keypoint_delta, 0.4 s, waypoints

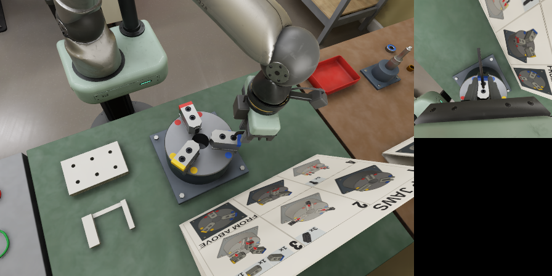R 126 467 247, -4 100 0, 2 0 -100, 22. Base. Camera 618, 8 89 44, 100 -9 0

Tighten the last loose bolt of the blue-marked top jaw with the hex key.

R500498501501500478500500521 B500499500
